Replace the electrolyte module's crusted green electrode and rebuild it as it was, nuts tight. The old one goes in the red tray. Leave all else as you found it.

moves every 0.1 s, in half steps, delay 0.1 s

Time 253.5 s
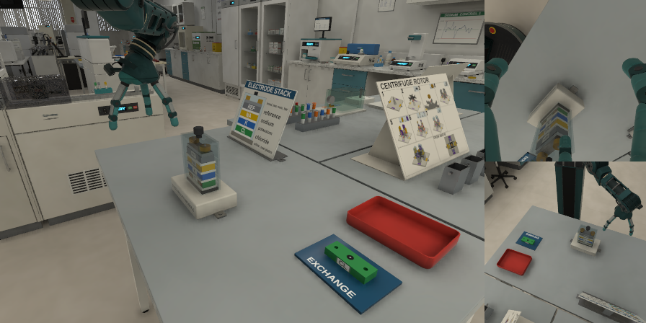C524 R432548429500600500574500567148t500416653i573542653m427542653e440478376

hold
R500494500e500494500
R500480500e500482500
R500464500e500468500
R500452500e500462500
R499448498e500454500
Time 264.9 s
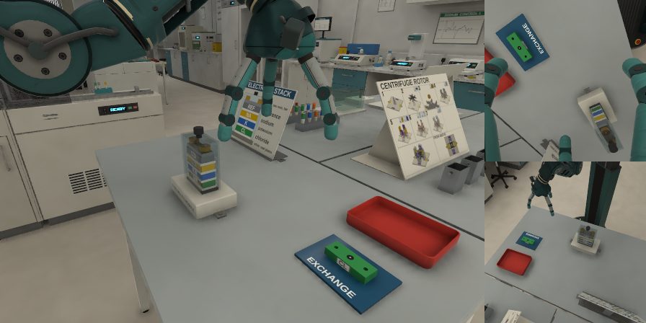C524 R505528356500600500410500543148t500416653i573542653m427542653e440502333

B500500578
B500500573
B500500568
B500500562
B500500554
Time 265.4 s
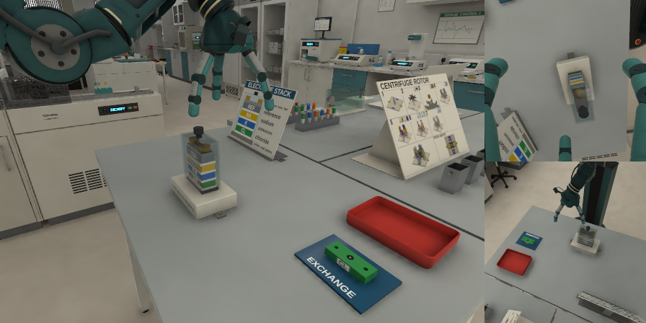C524 R485528392500600500401500517148t500416653i573542653m427542653e429502352

R501500498 B500500545
B500500536
R501500498 B500500527
B500500517
R503500497
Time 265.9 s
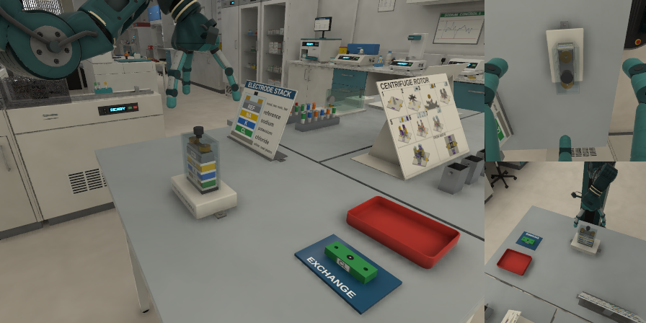C524 R470528408500600500400500501148t500416653i573542653m427542653e420502360

hold
hold
hold
hold
hold
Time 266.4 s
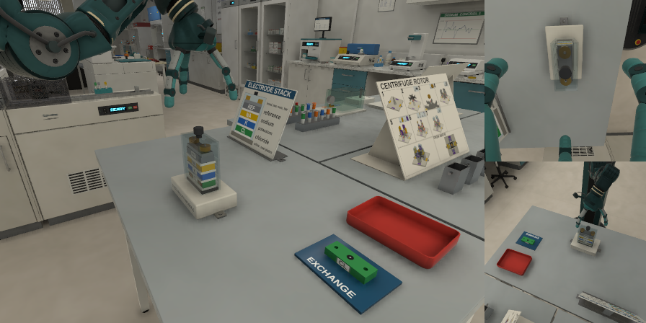C524 R469528409500600500400500500148t500416653i573542653m427542653e420502361

R499508498t500503500i498499500m502499500
R501516498500498500500t500508500i493496500m507496500
R501522496500496500500t500512500i490494500m510494500
R501522498500496500500t500510500i490495500m510495500
R501520498t500507500i491495500m509495500
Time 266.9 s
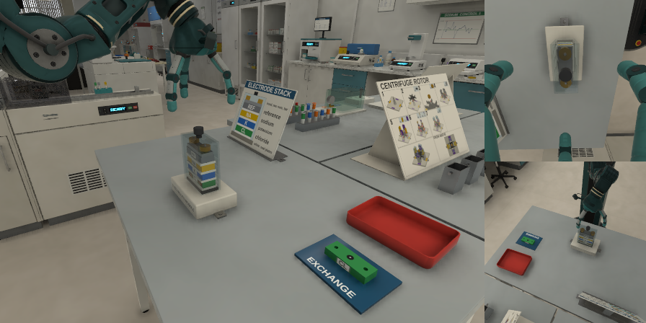C524 R469531409500600500400500498135t500424653i566538653m434538653e419503360

R501520498500498500500t500505500i491495500m509495500
R501522496500496500500t500505500i491495500m509495500
R501522496t500506500i491495500m509495500
R501520498t500507500i490495500m510495500
R500520500t500508500i490494500m510494500
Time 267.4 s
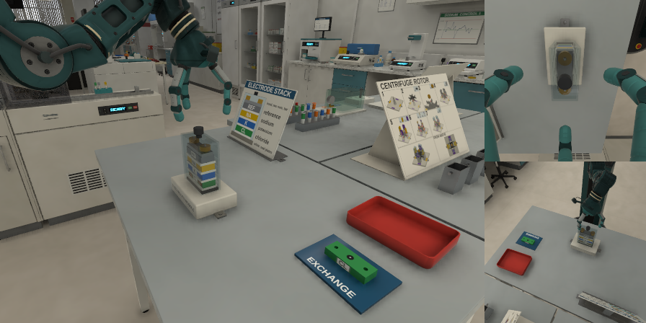C524 R470537408500600500400500496106t500435653i552530653m448530653e418506357

R500522500t500508500i490494500m510494500
R500522500t500508500i490494500m510494500
R500520500t500508500i490494500m510494500
R500520500t500508500i489494500m511494500
R500522500t500511500i489494500m511494500
